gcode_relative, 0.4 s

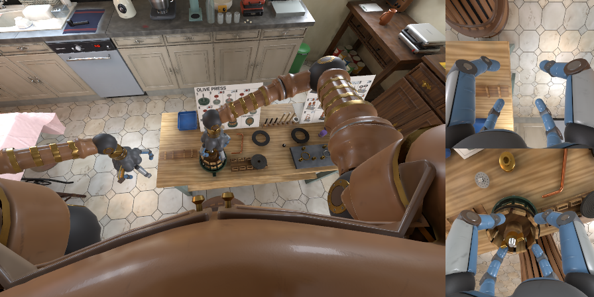R 458 -5 958, 0 0 -100, -91 -41 0, 90, tips 0 -55 179, 54 0 179, 0 55 179, -56 2 179. L 407 417 933, 0 0 -100, -70 71 0, 118, tips 0 69 179, 68 0 179, 0 -69 179, -69 0 179. Base. Camera 96 -4 1743, 42 -5 -91, -11 -99 0

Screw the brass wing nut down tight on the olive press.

T1 G91 G1 X-8.7 Y19.0 Z-3.3 A0.0 B0.1 C13.6 S67.1
T1 M100 (thumb) 0.0 12.2 -0.3
T1 M100 (index) -12.7 0.0 -0.1
T1 M100 (middle) 0.0 -13.7 -0.1
T1 M100 (ring) 0.7 1.0 0.0
T2 G91 G1 X0.0 Y0.3 Z-0.2 A0.0 B0.0 C0.0 S118.2
